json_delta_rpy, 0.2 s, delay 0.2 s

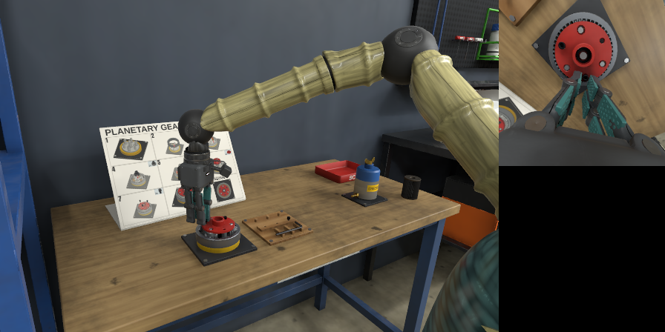R 779 12 80, 0 0 -100, -54 84 0, 14. Base. Camera 66 376 473, 77 -56 -31, -58 -81 3

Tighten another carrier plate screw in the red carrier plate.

{"arm": {"position": {"x": -8.0, "y": 2.8, "z": -0.4}, "rotation": {"roll": 0.0, "pitch": 0.2, "yaw": 25.0}}}
